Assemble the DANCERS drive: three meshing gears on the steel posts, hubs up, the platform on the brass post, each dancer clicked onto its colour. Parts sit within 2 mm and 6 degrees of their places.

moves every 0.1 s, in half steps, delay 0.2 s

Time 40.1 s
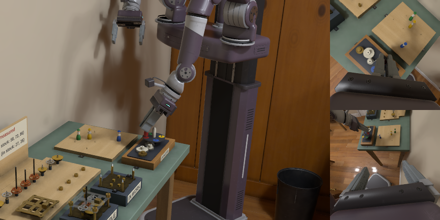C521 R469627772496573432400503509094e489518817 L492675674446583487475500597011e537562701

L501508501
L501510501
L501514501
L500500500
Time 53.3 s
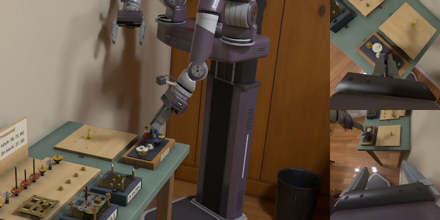C521 R469627772496573432400503509094e489518817 L500673669445583487476500597011e544558698

hold
hold
hold
L501500501
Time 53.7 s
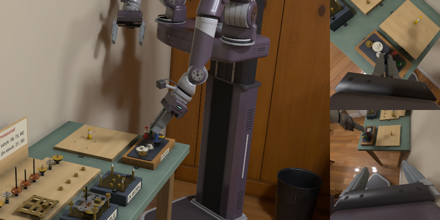C521 R469627772496573432400503509094e489518817 L501675669446583486475500597011e544561698

L501502501
L501504501
L501508501
L500510503
L500510503
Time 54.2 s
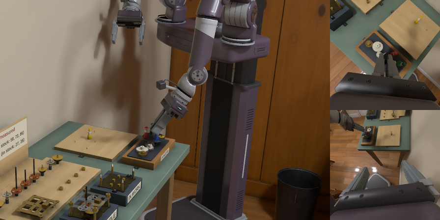C521 R469627772496573432400503509094e489518817 L501675669446583486475500597011e544562697

L501508501
L501510501
L501514501
L501498501500500500500
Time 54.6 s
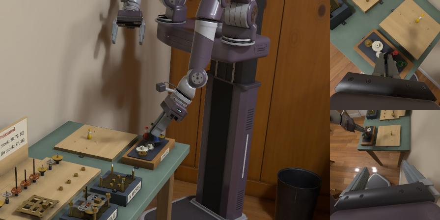C521 R469627772496573432400503509094e489518817 L500677669445583486475500597011e544564697

hold
hold
hold
hold
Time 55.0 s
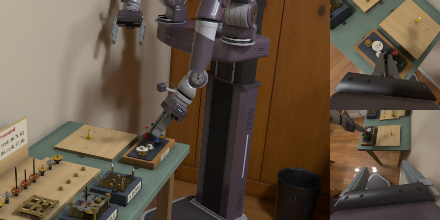C521 R469627772496573432400503509094e489518817 L501677669445582486475500597011e544564697

hold
L501500501500500500510
L501500501500500500506
hold
